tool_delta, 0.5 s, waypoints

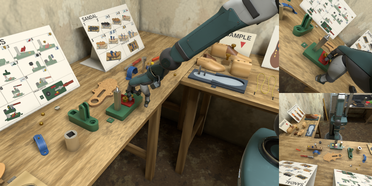R 8 502 704, 0 100 0, -84 0 55, 39, tips 15 10 125, 15 84 125, 7 44 74. Base. Camera 554, 2 55 83, 100 -3 0

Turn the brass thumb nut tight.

R519516504500500496501t500500500i500502500m500500500 B500500500
